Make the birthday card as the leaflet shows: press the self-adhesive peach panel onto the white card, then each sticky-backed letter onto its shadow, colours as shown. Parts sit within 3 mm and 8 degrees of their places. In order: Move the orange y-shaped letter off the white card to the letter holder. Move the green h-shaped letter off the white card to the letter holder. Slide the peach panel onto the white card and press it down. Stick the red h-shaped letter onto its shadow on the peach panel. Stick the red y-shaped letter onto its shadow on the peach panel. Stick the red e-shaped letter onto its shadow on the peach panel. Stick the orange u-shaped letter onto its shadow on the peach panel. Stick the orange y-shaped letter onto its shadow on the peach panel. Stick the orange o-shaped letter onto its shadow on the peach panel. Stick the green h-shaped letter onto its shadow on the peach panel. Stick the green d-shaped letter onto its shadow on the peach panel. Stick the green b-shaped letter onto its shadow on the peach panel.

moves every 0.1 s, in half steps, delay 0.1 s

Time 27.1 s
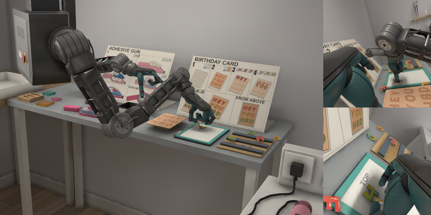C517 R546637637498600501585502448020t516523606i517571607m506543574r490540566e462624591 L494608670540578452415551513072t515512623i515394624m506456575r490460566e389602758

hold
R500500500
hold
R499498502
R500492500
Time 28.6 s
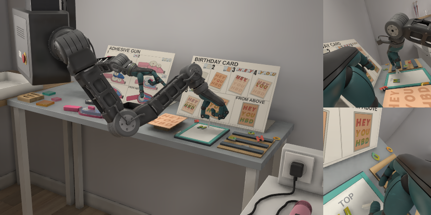C517 R559629629498600500599502487020t516523606i517571607m506543574r490540566e469619583 L494608670540578452415551513072t515512623i515394624m506456575r490460566e389602758

R549504468502450501500
R551504468500450500500
R551504468501452498500
R551502468503452499500
R551504468502452501500
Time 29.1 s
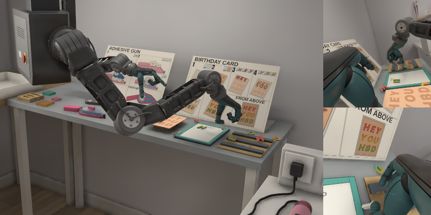C517 R573630620498600501594502533020t516523606i517571607m506543574r490540566e475613573 L494608670540578452415551513072t515512623i515394624m506456575r490460566e389602758

R551502468500452500500
R550502470501450498500
R550504470501450498500
R546504471500454500500
R528502483500472500500
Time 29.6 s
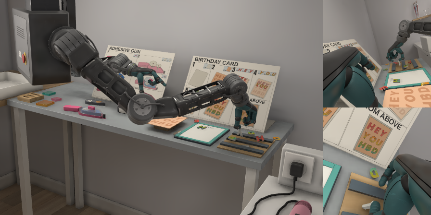C517 R586631613498600502570500572020t516523606i517571607m506543574r490540566e486601572 L494608670540578452415551513072t515512623i515394624m506456575r490460566e389602758

hold
hold
R498502499
hold
hold
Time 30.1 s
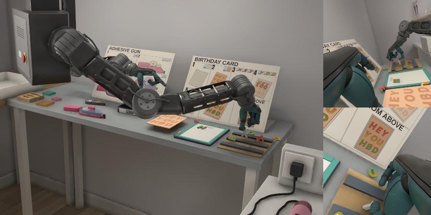C517 R588631612498600502564500577020t516523606i517571607m506543574r490540566e490596574 L494608670540578452415551513072t515512623i515394624m506456575r490460566e389602758

hold
hold
hold
R501508503
R502514505
R500516504
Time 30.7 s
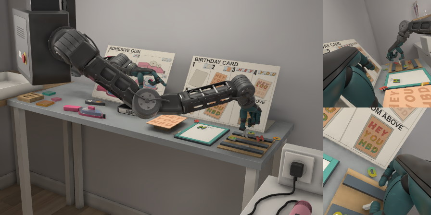C517 R589631612498600502564500577020t516523606i517571607m506543574r490540566e490596574 L494608670540578452415551513072t515512623i515394624m506456575r490460566e389602758

R499514497
R492510488
R488506482
R485508479
R485514479
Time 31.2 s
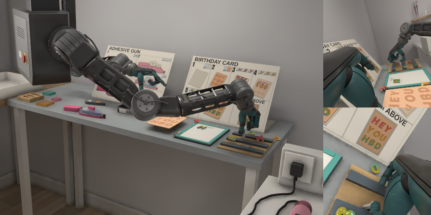C517 R587635610498600502564500577020t516523606i517571607m506543574r490540566e488598573 L494608670540578452415551513072t515512623i515394624m506456575r490460566e389602758

R485516479
R486518482
R488516482
R489518485
R493514491
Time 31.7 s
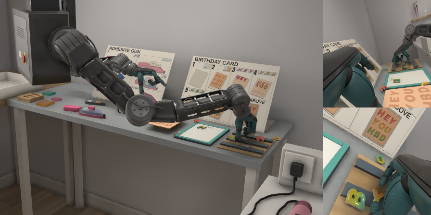C517 R584639605498600502564500577020t516523606i517571607m506543574r490540566e484601568 L494608670540578452415551513072t515512623i515394624m506456575r490460566e389602758

R497512497
R499508497
R498508499t501500500
R498506499
hold
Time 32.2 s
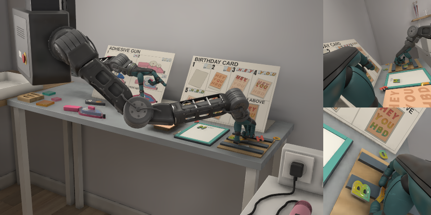C517 R582642603498600502564500577020t516523606i517571607m506543574r490540566e483603567 L494608670540578452415551513072t515512623i515394624m506456575r490460566e389602758

hold
R498500499
R496498499
R496492499
R497486497t500499501
R501484498
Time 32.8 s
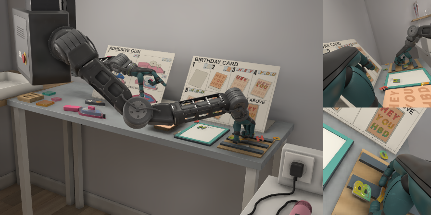C517 R582641603498600502564500577019t517523606i517571607m506543574r490540566e482603567 L494608670540578452415551513072t515512623i515394624m506456575r490460566e389602758

R499484502
R492474510500510500500
R481468516500522500500t500500499
R467470530500540500500
R456478541500554500500
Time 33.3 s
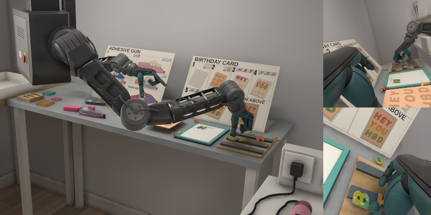C517 R579634605498600501572500569020t517522606i517571607m506543574r490540566e480604565 L494608670540578452415551513072t515512623i515394624m506456575r490460566e389602758

R451486549500560500500
R450490551500562500500
R450494551500564500500
R448498551500566500500
R446500550500566500500
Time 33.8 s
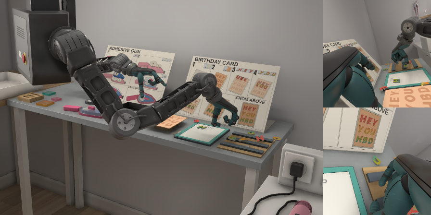C517 R566631617499600501598501518020t517522606i517571607m506543574r490540566e471614567 L494608670540578452415551513072t515512623i515394624m506456575r490460566e389602758

R448504551500566500500
R447508552499566502500
R447510552499564502500
R450512551499562502500
R454516546499558502500
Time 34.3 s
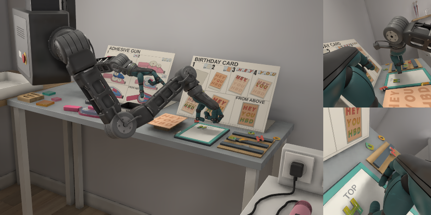C517 R552633631499600501591502458020t517522606i517571607m506543574r490540566e466621584 L494608670540578452415551513072t515512623i515394624m506456575r490460566e389602758

R464518537499546502500
R475520525497532501500
R487514512497516501500
hold
hold
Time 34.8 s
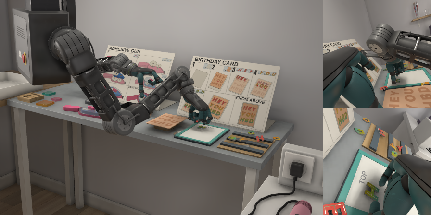C517 R544637638498600500573502432020t517522606i517571607m506543574r490540566e463623598 L494608670540578452415551513072t515512623i515394624m506456575r490460566e389602758

hold
R512512496
R520522493
R516522493
R505518498
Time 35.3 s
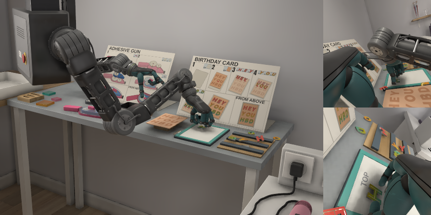C517 R547640637498600500574502432020t517522606i517571607m506543574r490540566e464623597 L494608670540578452415551513072t515512623i515394624m506456575r490460566e389602758

R500514500
R498508499
R500504500
hold
hold
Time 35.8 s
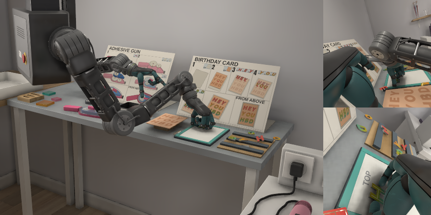C517 R547642637498600500574502432020t517522606i517571607m506543574r490540566e463623597 L494608670540578452415551513072t515512623i515394624m506456575r490460566e389602758

R498502499500500500500t500504500i500496501
hold
Rt500504501i500496501
Rt500503500i500496500
Ri500495500
Rt500501500i500498500
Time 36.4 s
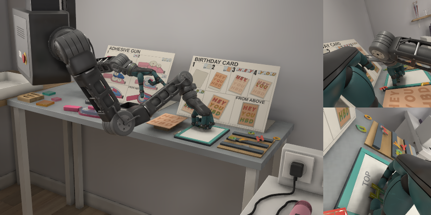C517 R547642637499600500574501432012t517527606i517566607m506543574r490540566e463623597 L494608670540578452415551513072t515512623i515394624m506456575r490460566e389602758

Rt500500499
Rt500502499i500497499m500500498r500501498
Rm500500497r500500497
Rt500503499i500496499m500500497r500500497
Rt500504499i501495499m500500497r500500497
Ri501494498m500500497r500500497
Rt500505499m500500497r500500497
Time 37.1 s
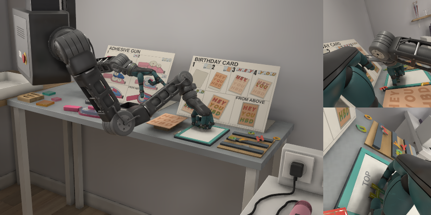C517 R547642637498600500574501432011t517528606i518565608m506543570r490540562e463623597 L494608670540578452415551513072t515512623i515394624m506456575r490460566e389602758

hold
Rt500505498i501493497m500500497r500501497
R499498502
R502490501m500500497
R515476495m500501498r500501499
R534464485500498500500
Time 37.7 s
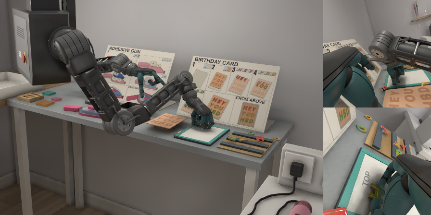C517 R547641637498600500574502432011t517528607i517565608m506543565r490541557e463623597 L494608670540578452415551513072t515512623i515394624m506456575r490460566e389602758

R557468475500496500500
R575478467500496500500m500501499r500501499
R584488462500494500500
R588496461501494498500
R586504461501494498500
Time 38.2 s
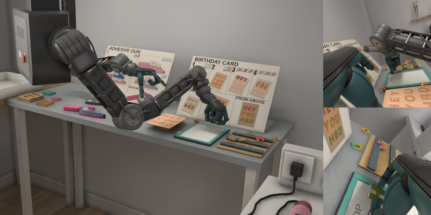C517 R563635630498600501576502435012t517528607i517565608m506545563r490543556e473616597 L494608670540578452415551513072t515512623i515394624m506456575r490460566e389602758

R580510465500494500500
R563516471
R543520483501498498500
R521516491
hold
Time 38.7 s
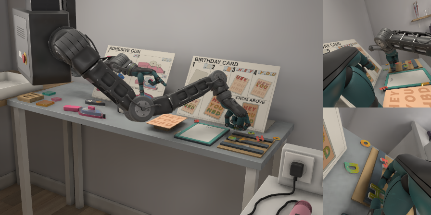C517 R581638622497600501578503438012t517528607i517565608m506545563r490543556e482608597 L494608670540578452415551513072t515512623i515394624m506456575r490460566e389602758

hold
hold
R500504500500502500500
R500508500500504500500
R502508501
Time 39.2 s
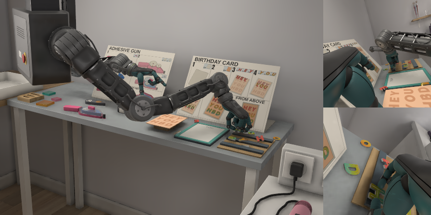C517 R582639622498600501578502437012t517528607i517565608m506545563r490543556e482608597 L494608670540578452415551513072t515512623i515394624m506456575r490460566e389602758

R502508501
R500506500
R498506499
hold
hold
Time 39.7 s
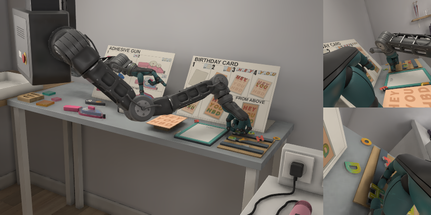C517 R582641622498600501577502437012t517528607i517565608m506545563r490543556e482608597 L494608670540578452415551513072t515512623i515394624m506456575r490460566e389602758

R500500500t501504498i501495498
Rt500501499i500498499
Rt500499500i500501500
Rt500496501i500503500
Rt499494500i499505500
Rt499494501i499507500m500499505r500498504
Rt499497500i499505500m500500506r500497506
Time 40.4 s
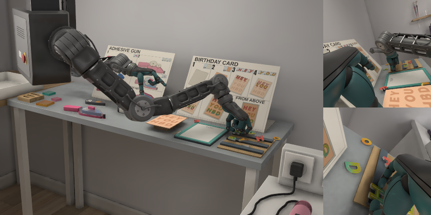C517 R582641622498600501577502437018t517524607i517568608m506545563r490543556e482608597 L494608670540578452415551513072t515512623i515394624m506456575r490460566e389602758

Ri500502500m500500506r500498508
Rt500500499m500500505
Rm500499505r500500504
hold
R500498500
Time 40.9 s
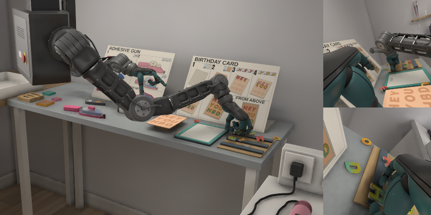C517 R582641622498600501577502437022t516521606i517573608m506544572r490540565e482608597 L494608670540578452415551513072t515512623i515394624m506456575r490460566e389602758

R500496500m500500501
R500490500e505496493
R500484500
R500474500
R502464501
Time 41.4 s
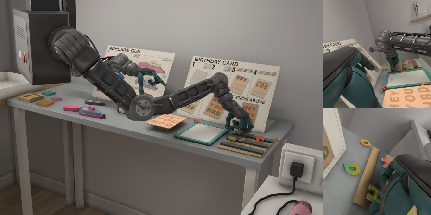C517 R582639622498600501577502437022t516521606i517573608m506544574r490540566e483608597 L494608670540578452415551513072t515512623i515394624m506456575r490460566e389602758

R502460501
R500464500
R500480500
R500494500
hold
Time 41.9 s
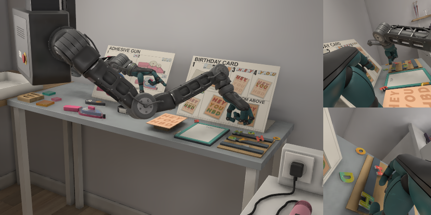C517 R582630622498600501578502437022t516521606i517573608m506544574r490540566e484606597 L494608670540578452415551513072t515512623i515394624m506456575r490460566e389602758

hold
Rt500499501i499501502
Rt501495508i498508510
Rt503484516i498520516
Rt500474515i499525512
Rt498475508i501518505
Ri501508501
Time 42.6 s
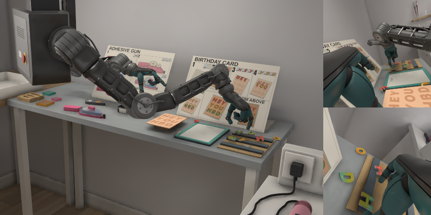C517 R582630622498600501578502437050t518504622i514594624m506544574r490540566e485606597 L494608670540578452415551513072t515512623i515394624m506456575r490460566e389602758

Rt498494499i501505499
Rt499497499
hold
hold
hold
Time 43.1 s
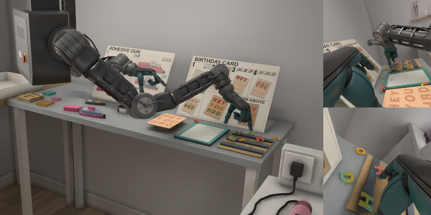C517 R582630622498600501578502437069t515488623i515601625m506544574r490540566e485606597 L494608670540578452415551513072t515512623i515394624m506456575r490460566e389602758

hold
R495490502500492500500t500504501i500499500 L501498498501502498500t500498501i500502501
R487482506500484500500t500517501i500489500 L501496496501504498500t500488502i500511502
R477480508500472500500 L500500494501506496500t500488501i500512501
R472484512500464500500t500513500i500493499 L502504490500508494500t500488501i500510500
R467486513501458498500t500513500i500491499 L502506490500510494500t500493500i500506499
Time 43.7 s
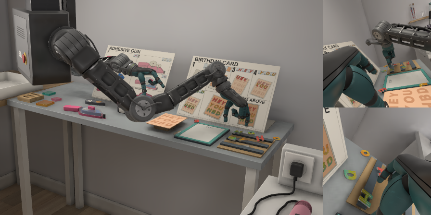C517 R579627623498600501586502450048t515504624i516590626m506544574r490540566e483608594 L494608669540578451417553516055t515502625i515407627m506456575r490460566e390601759

R464486514501456498500t500514500i500488500 L502506490500512494500i500509499
R462486515501454498500t500513500i500488500 L503506488501512492500t500497498i500511500
R461488517501454496500t500510500i500488500 L503508488501510492500t500491500i500511500
R462490515500456494500t500508500i500488500 L503508488500510494500t500489500i500512500
R462490515501456492500t500504500i500496500 L503510488500512494500t500489500i500512500
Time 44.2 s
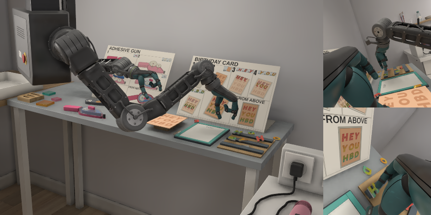C517 R569623627502600501599499489021t515522624i516573625m506544574r490540566e476614584 L495610666540575448423559525036t515491625i515422626m506456575r490460566e391599760

R462492515503454493500t500506498i500492498m500500499r500500499 L502510490501512492500t500491500i500506500
R460494514505454491500t500502500i500497500m500499500r500500501 L502510490501510492500t500491500i500506500
R456494513506456490500t500503499i500495499r500501500 L502512490500510494500t500490500
R456494513509456488500t501515496i502485495m500500498r500501498 L503512488498512493500t500494499i500510498m500500499
R458496514510454487500t500502500i500497500m500501500r500500499 L503512488498512493500t500496500i500501500
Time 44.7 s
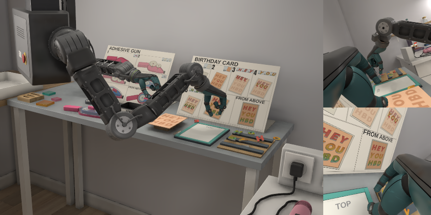C517 R559621631510599507595488530010t515528623i516564624m506543574r490541566e468618573 L495613663540573444430563532015t515475625i515434626m506456575r490460566e394595761

R459498512511454487500t501510498i501491498m500501498r500500498 L502512490498512493500t501492498i501507498r500500499
R456500509516456487500t500497502i499504502m500500501r500499501 L502512490500510494500t501483495i502514495m500500497r500500497
R456502509518456486500t499493502i498508502 L502514490500510494500t499501500i499497500m500500501r500500501
R456504509520454486500m500500502r500500502 L503516488498512493500
R457502507524454488500i499506501 L503514488498512493500m500500502r500500502
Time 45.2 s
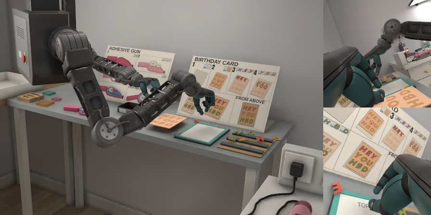C517 R547620635516595526571470564007t515531624i515562625m506544574r490540565e457620561 L496616660538570439438568539003t515467623i516441623m506456573r490460565e399590762

R459504506528456489500i500502500e461504478 L504516491498510493500t500503501
R458508503530456490500e464510492 L502518490498510493500
R457510505533454492500e472514506 L502518490498512493500
R460510504537454493500e480516518 L502518490498512493500i500499501
R463510503538456496500e488518530 L503516493498510493500
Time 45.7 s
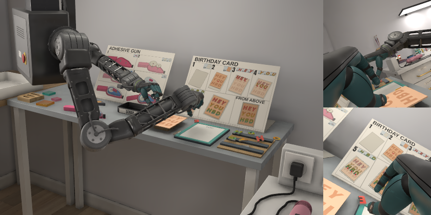C517 R535621637508582556536445575012t515528624i515565625m507544574r490540566e448621556 L496621657536566434447573544011t515472624i515435625m506456575r490460566e406584761

R465514501537458497500 L501518492498510495500
R473516502532468500500 L500516494497508497500
R483516500523478502500 L501514496499506497500
R491512501510488502500 L501510498
hold
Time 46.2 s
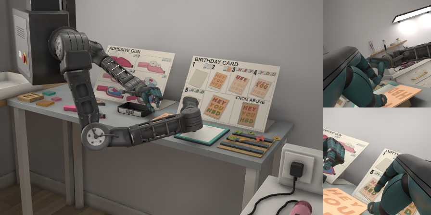C517 R528624638490563577515424563012t515528624i515565625m507544574r490540566e447625564 L497625655534564431453575546012t515472624i515434626m506456574r490460566e410582759

R500500500
hold
hold
hold
R500512500 L500508500498500499500
R500522500 L501516498
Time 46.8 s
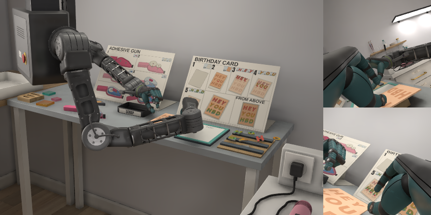C517 R528624638490563577514424563012t515528624i515565625m507544574r490540566e447625564 L497625655534563431453575546012t515472624i515434626m506456574r490460566e410582758

R497528501499498502500 L501524496
R497524501 L501524496
R497516503500500500500 L505518498
R492510505 L510508497500498500500
R489504506 L511502494
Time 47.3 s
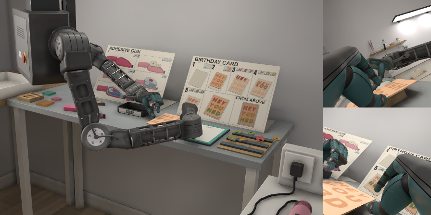C517 R527630639489563577514424564012t515528624i515565625m507544574r490540566e446626565 L498630654534563430454576546012t515472624i515434626m506456574r490460566e411585756

R489500506 L511500494
R492500505 L509500493
R494500504 L506500496
Rt501500500 L506500496
R497498501
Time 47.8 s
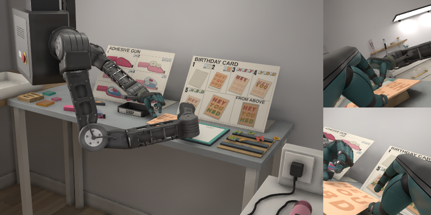C517 R525630640489563577514424564012t513528624i515565625m507544574r490540566e444626565 L499630653535563430453576545013t517474625i515434626m506456574r490460566e412585755

R497496501t503500500 L504498495t498498500
R500492500 L502492494t497497500
R500486500t505501500 L503486497
R500482500 L503484497t497496499
L503488499t497495499
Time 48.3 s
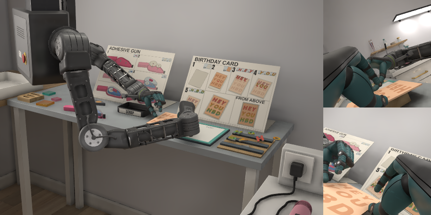C517 R525628640489563577514424564013t513527624i515565625m506544574r490540566e444626565 L500628653534563431453576545015t516475625i515434626m506456574r490460566e413585755

Rt505502500
Rt506502500 Lt498494499
Lt499494498
Rt506503500 Lt499493498
hold
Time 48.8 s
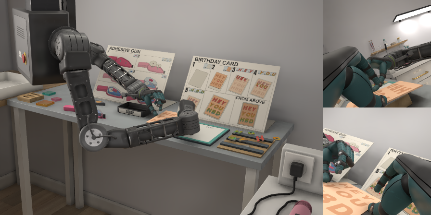C517 R525627640489563577514424564013t513527624i515565625m507544574r490540566e445626565 L500627653534563431453576545014t515474625i515434626m506456574r490460566e413584755

Rt507503500
R500498500 L505498498t499493499
R510498495 L514498491
R524496488t507503500 L528496483498500499500
R540494479499500502500 L544494474497500501500t498493498
R550494472t508503500 L556492466
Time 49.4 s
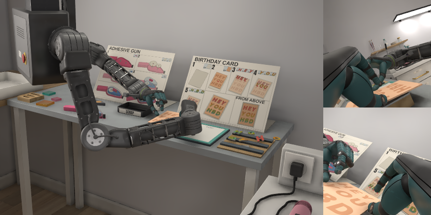C517 R527627638489563577514424564012t514527624i515565625m507544574r490540566e447625565 L502627651534563430453576545012t515473625i515434626m506456574r490460566e415584753

R555496468499498504500t508503500 L562494462498500499500
R558500467 L562496462496498499500
R558504467497500501500 L562500462
R557508469497500501500t508503500 L562504462497498501500
R557510469 L563508460497500501500
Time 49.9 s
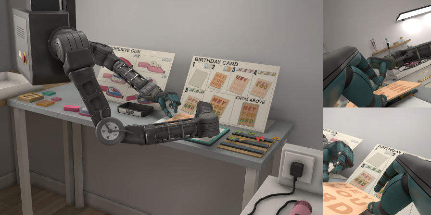C517 R542626630488564576514425565012t514528625i515565625m507544574r490540566e460620565 L517626643534562429452576543012t515473624i515434626m506456574r490460566e426583740

R557514469499500504500 L562514462
R555518468497500503500 L561516464498498499500e527518408
R550520472t509503499 L554518467t498492499e519526408
R536518480 L538516474498498499500e510522425
R521514489499500502500t508503499 L526510482e505516442
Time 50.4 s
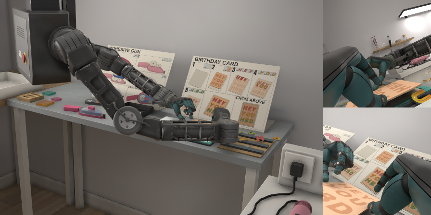C517 R558629621487565575515426566012t515528625i515565625m507544574r490540566e476610568 L533630634533561428451576542012t515473624i515434626m506456574r490460566e435585718

R507508498 L514506492t497492498
hold
L501498496498500499500
hold
hold
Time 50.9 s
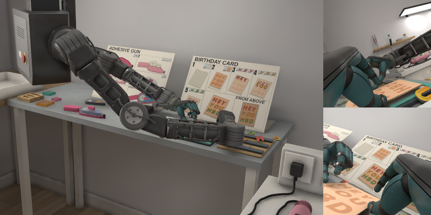C517 R561631619487565575515427566011t515528624i515565625m507544574r490540566e480607569 L536632632533561428450576542013t515473625i515434626m506456574r490460566e436586711

R499506502 L504502495
R499510502 L502506494t498491497
R497510501 L502506494
R497508501t507502500 L502504494e494512487
R497506501t507501500 L501502496t498491498
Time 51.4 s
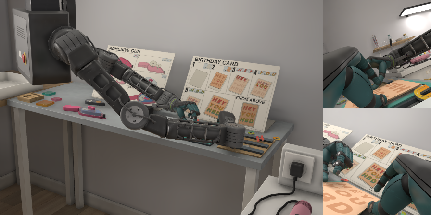C517 R561632619487565575515427566011t515529624i515565625m507544574r490540566e480606570 L536633631533561428450576541012t515472624i515434626m506456574r490460566e436587710

R499504502 L501500498
L500498500
R499502502 L500498500
R499502502 L500500500t498494499
R502502501t505501499 L500500500e493510502
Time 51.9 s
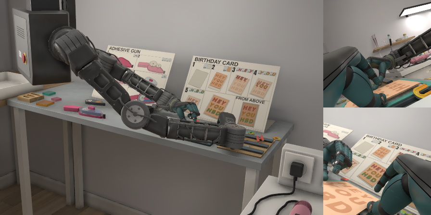C517 R561633619487565575515427566011t516528624i515565625m507544574r490540566e481606570 L536633631533561428450576541009t515470624i515434626m506456574r490460566e435589710

R502502501500498500500 L497498501t498495499e495510507
Rt503501500 Lt498496499e496504505
Lt499498499
R500500500t501500500 Lt499499499
Rt500500501 Lt499500500
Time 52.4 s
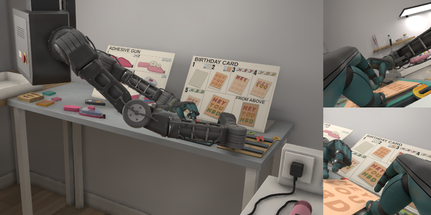C517 R562633619486565575514427566011t519529624i515565625m507544574r490540566e482605571 L535633632534561428450576541008t514468624i515434626m506456574r490460566e434590711

L500500500
Rt499500500 Lt500501500
Rt499500500 Lt501501500
Rt498500500 Lt501502500
Rt498500500
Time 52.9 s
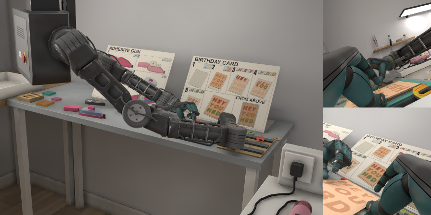C517 R562633619486565575515427566011t518528625i515565625m507544574r490540566e482605571 L535633631534560428451577541009t514470624i515434626m506456574r490460566e434590711

Rt497500500 Lt501502500
hold
Lt501502501
hold
Rt500499500
